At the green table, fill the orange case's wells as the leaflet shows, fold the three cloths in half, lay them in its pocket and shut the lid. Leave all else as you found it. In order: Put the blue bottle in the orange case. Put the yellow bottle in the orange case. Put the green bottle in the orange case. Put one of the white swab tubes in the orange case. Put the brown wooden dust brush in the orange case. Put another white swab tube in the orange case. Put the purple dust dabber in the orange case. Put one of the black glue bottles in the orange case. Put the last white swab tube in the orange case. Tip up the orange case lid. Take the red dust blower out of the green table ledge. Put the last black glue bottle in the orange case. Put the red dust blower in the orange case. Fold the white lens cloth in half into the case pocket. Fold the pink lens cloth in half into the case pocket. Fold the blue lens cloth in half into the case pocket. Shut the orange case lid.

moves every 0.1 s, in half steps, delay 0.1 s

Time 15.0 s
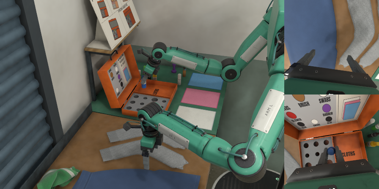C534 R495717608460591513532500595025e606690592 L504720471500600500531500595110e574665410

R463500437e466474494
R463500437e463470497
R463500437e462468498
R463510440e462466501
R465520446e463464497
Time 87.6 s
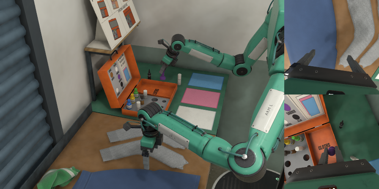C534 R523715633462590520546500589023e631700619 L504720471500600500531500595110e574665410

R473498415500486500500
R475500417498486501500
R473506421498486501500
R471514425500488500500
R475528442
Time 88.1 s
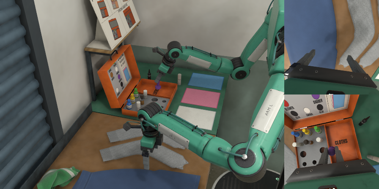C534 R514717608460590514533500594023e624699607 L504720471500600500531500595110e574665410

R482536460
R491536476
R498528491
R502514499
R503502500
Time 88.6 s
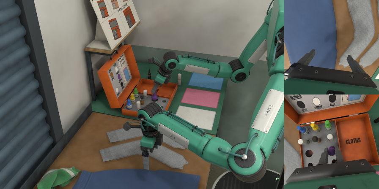C534 R511725600460590514532500595023e623699603 L504720471500600500531500595110e574665410

hold
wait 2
R503500503
R504502502
R504502502
R503502500
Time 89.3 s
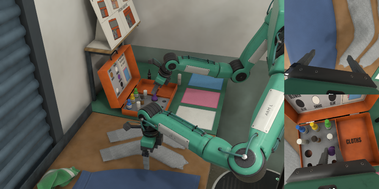C534 R511726600460590514532500595023e623699603 L504720471500600500531500595110e574665410

R501506502e496498508
R503510500
R504510502
R503508500
R501508502
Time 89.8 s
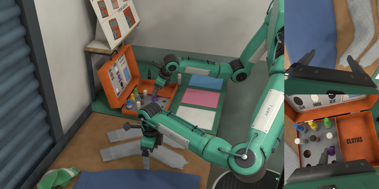C534 R511728600460590514532500595023e624700604 L504720471500600500531500595110e574665410

R503508500
R503508500
R501508502
R501506502
R503506500
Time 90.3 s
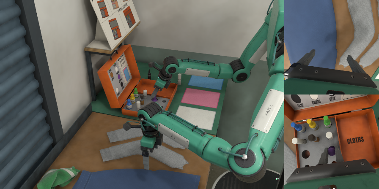C534 R511731600460590514532500595023e624700604 L504720471500600500531500595110e574665410

R503506500
R503506500
R504506502
R501498502
hold
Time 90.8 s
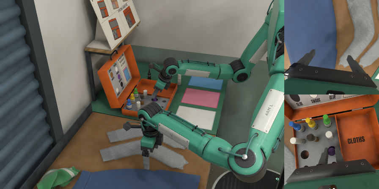C534 R511733599459590514532500595023e624700604 L504720471500600500531500595110e574665410

R501498502
hold
hold
hold
R504498502500500500510
hold
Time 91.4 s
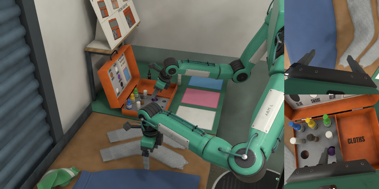C534 R511733600460590514532500595030e624700604 L504720471500600500531500595110e574665410

hold
R501492502
R503484500
R504474502
R505466503
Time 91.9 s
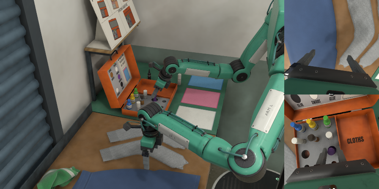C534 R511730600460590514532500595033e624700604 L504720471500600500531500595110e574665410

R508464506
R511468507
R511476507
R511484507
R508490504
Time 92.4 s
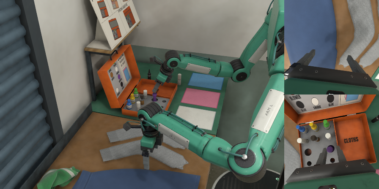C534 R513723601460590514532500595033e624700605 L504720471500600500531500595110e574665410

hold
R504498502
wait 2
R502498509
R501498520
R500498534
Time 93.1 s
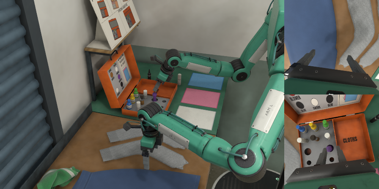C534 R514722602460590514532500595033e625700606 L504720471500600500531500595110e574665410

R497498547
R498498559
R498498572
R497498581
R496498582
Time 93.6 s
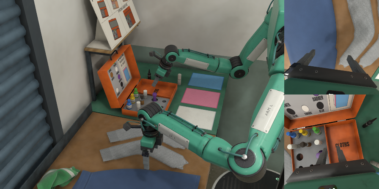C534 R512722616460590514532500595033e624698613 L504720471500600500531500595110e574665410

R497498581
R497498581
R497500581
R497498581
R499498579
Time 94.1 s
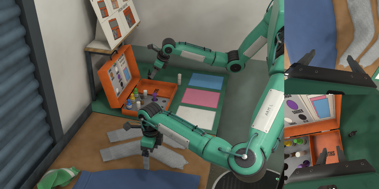C534 R510722638460590514532500595033e623695624 L504720471500600500531500595110e575665410

R497498581500500500500
R495502578
R496508574
R495522556
R492542538
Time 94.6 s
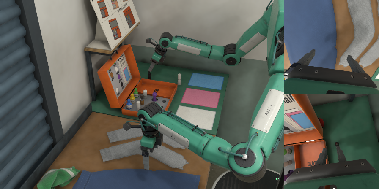C534 R508723659460591513532500595033e620689633 L504720471500600500531500595110e575665410

R491542521
R495526507
R500518500
R500520500
R501522502
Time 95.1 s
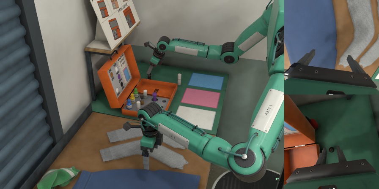C534 R506733665460591514532500595033e618688634 L504720471500600500531500595110e575665410

R500520503
R501518502
R500510500
R502506499
hold
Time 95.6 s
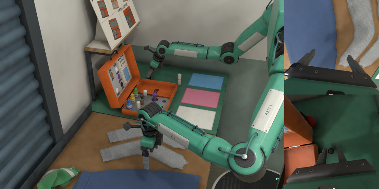C534 R505738665460591514532500595033e618688633 L504720471500600500531500595110e575665410

hold
R501498502500500500496
hold
R503498500498500501496
hold
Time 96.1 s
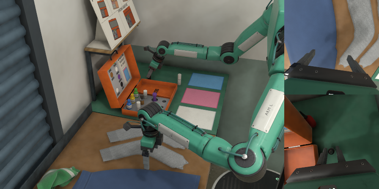C534 R505739665460591514532500595029e618688633 L504720471500600500531500595110e575665410

R504498502500500500496
hold
R501498502500500500496
hold
R502496499500500500496
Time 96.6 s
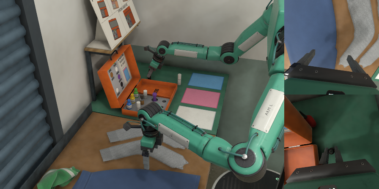C534 R505739665460591513532500595020e618688633 L504720471500600500531500595110e575665410

hold
R503498500
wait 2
R503496500
R503480500
R504460499
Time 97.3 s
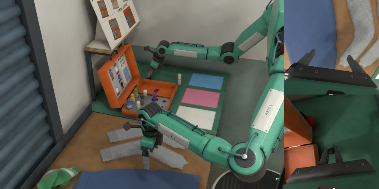C534 R505738665460591513532500595019e618688633 L504720471500600500531500595110e575665410

R514440488
R525432477
R532444460
R535460442
R533480428
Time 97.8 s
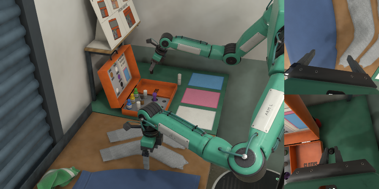C534 R510724660460590514532500595019e622690633 L504720471500600500531500595110e575665410

R530492420
R530496417
R530496415
R531496416
R531496416
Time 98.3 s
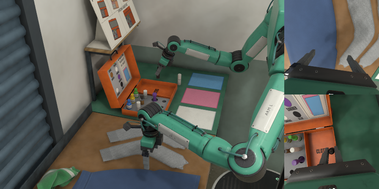C534 R519721636460591514532500595019e632699622 L504720471500600500531500595110e575665410

R527496417
R523496415
R517496415
R514496415
R509502417
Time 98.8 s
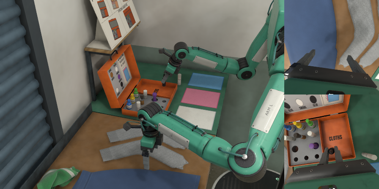C534 R525720614460591513532500595019e635703613 L504720471500600500531500595110e574665410

R502510425
R495526441
R489536459
R491534476e496500493
R498528491
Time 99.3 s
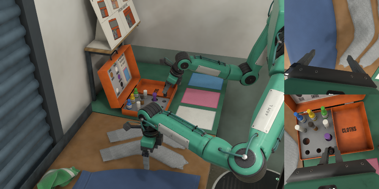C534 R525726595460591513532500595019e635704603 L504720471500600500531500595110e574665410

R502514499
hold
hold
R501498502
hold
R501500502
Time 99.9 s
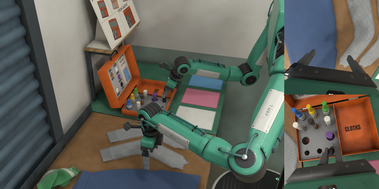C534 R524729595460591513532500595019e635704603 L504720471500600500531500595110e574665410

R503502500
R503504500
R503504500
R501506502
R501508502
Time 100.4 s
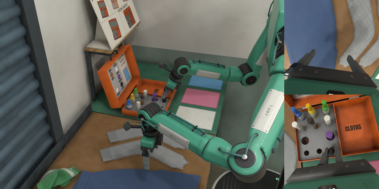C534 R524730594460591513532500595019e636704603 L504720471500600500531500595110e574665410

R504508502
R504508502
R503510500
R503510500
R503510500
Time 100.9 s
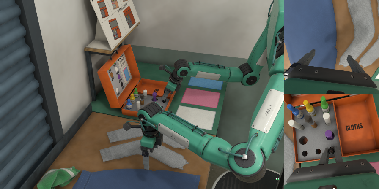C534 R524733595460591513532500595019e636705603 L504720471500600500531500595110e574665410

R501510502
R501508502
R503506500
R503506500
R503506500
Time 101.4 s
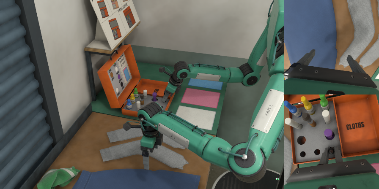C534 R524736594460591513532500595019e637705603 L504720471500600500531500595110e574665410

R504506502
R504506502
R501498502
hold
hold
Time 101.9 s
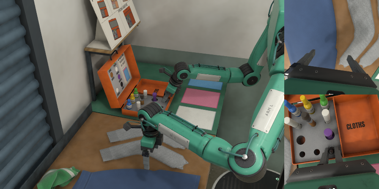C534 R524737595460591513532500595019e637705603 L504720471500600500531500595110e574665410

hold
hold
hold
R504498502500500500511
hold
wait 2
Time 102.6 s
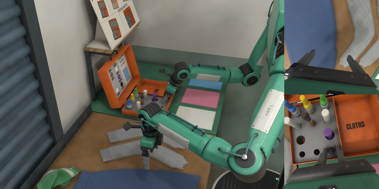C534 R524737595460591513532500595030e637705603 L504720471500600500531500595110e574665410

hold
R501488502
R501474502
R503458500
R507446502
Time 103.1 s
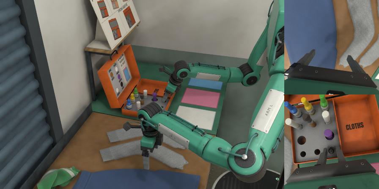C534 R524734595460591513532500595030e637705603 L504720471500600500531500595110e574665410

R509448505
R512456508
R512466508
R509476508
R507488505
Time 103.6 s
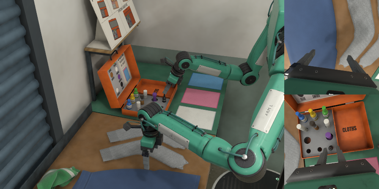C534 R527722596460591513532500595030e635704604 L504720471500600500531500595110e574665410

R504494502
hold
hold
R507500512
R513500525
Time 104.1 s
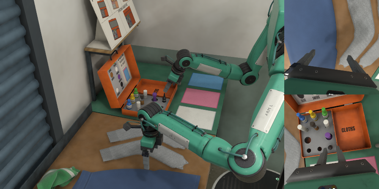C534 R527721596460591513532500595030e635704604 L504720471500600500531500595110e574665410

R521500537
R526498546
R533500561
R538500570
R542500575
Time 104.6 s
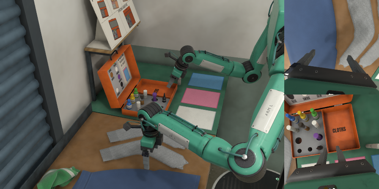C534 R533721609460591513532500595030e641705610 L504720471500600500531500595110e574665410

R542500575500500500503
R540500576
R539498574
R539500574
R539500574
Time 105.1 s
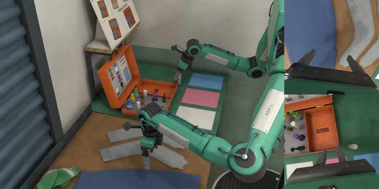C534 R544721630460591513532500595033e652704621 L504720471500600500531500595110e574665410

R541502573
R535506570
R521524556
R508538538
R500534518
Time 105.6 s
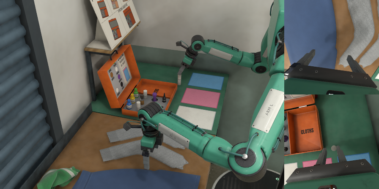C534 R551725648460591513532500595033e661702630 L504720471500600500531500595110e574665410

R500524506
R498520501
R498520501
R500518500
R500512500
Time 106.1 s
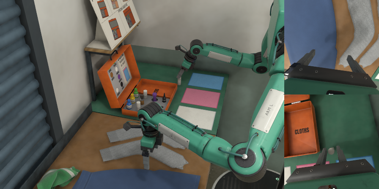C534 R550732649460591513532500595033e662702630 L504720471500600500531500595110e574665410

R500504500
hold
R503500500501500502496
hold
R503498500500500500500
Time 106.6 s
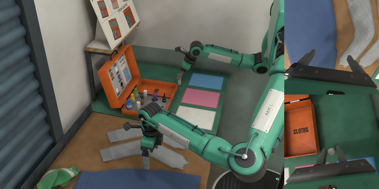C534 R550734649460590514532500595029e663703630 L504720471500600500531500595110e574665410

R501498502500500500496
R501498502
R503498500500500500496
hold
R503498500500500500496
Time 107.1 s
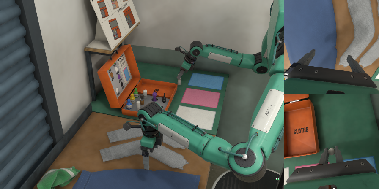C534 R550734649460590514532500595021e663703630 L504720471500600500531500595110e574665410

hold
R501500502500500500496
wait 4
R503482500
R500464497
R497444490
R493434477
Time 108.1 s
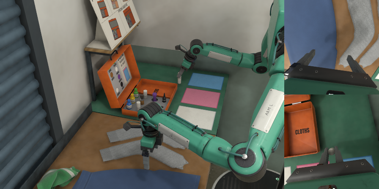C534 R550730649460591514532500595020e662702630 L504720471500600500531500595110e574665410

R488436463
R483446454
R476460447
R471474438
R469482435
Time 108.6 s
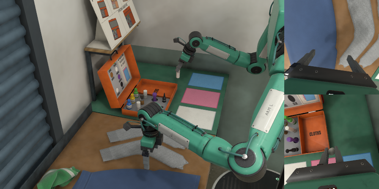C534 R546715639460591514532500595020e653702628 L504720471500600500531500595110e574665410

R469486432
R468488430498500501500
R468488430
R468486430
R469488429
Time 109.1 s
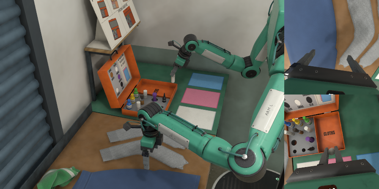C534 R537711619460590514532500595020e642703619 L504720471500600500531500595110e574665410

R468488430
R468488430
R469492432
R471496431
R472500432
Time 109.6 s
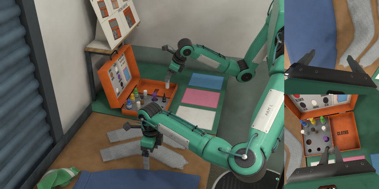C534 R528709600460591514532500595020e631702608 L504720471500600500531500595110e574665410

R473506434
R478524446
R483542462
R489552478e503502495
R495552488
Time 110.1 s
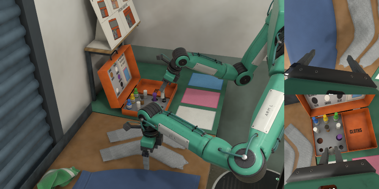C534 R520714584460591514532500595020e626701598 L504720471500600500531500595110e574665410

R499542496
R502530499
R503514500
hold
hold
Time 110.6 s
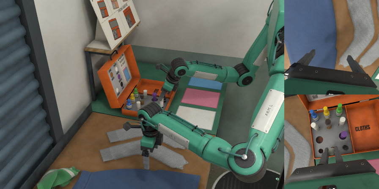C534 R519724582460591513532500595020e628702598 L504720471500600500531500595110e574665410

hold
R503502503
R504504505
R504504502
R503504500
R503506500
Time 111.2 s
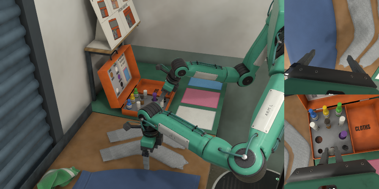C534 R520725582460591513532500595020e629702598 L504720471500600500531500595110e574665410

R501508502
R503510503
R504510502
R503510500
R503510500
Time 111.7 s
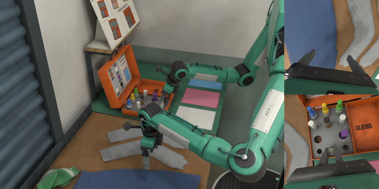C534 R520729582460591513532500595020e629702598 L504720471500600500531500595110e574665410

R503510500
R503508500
R503508503500500500505
R503506503
R503506500
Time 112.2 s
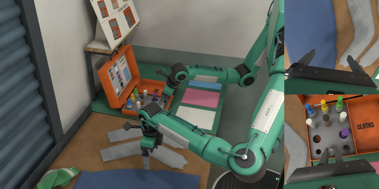C534 R520731582460591513532500595020e630703598 L504720471500600500531500595110e574665410

R503506500
R503498500
hold
hold
hold
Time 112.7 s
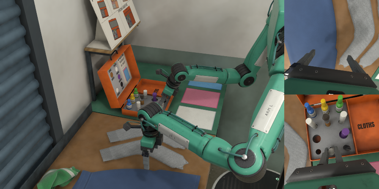C534 R520732582460591513532500595020e630703598 L504720471500600500531500595110e574665410

hold
hold
R501498502500500500512
hold
hold
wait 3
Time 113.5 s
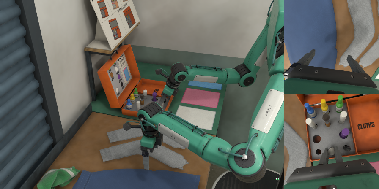C534 R519732582460591513532500595025e630703598 L504720471500600500531500595110e574665410

hold
R503492500
R504482502
R504468502
R505458503
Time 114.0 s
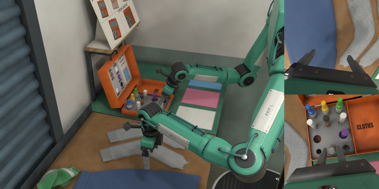C534 R520728582460591513532500595032e629702598 L504720471500600500531500595110e574665410

R508458506
R509464508
R509472508
R509480508
R507488505
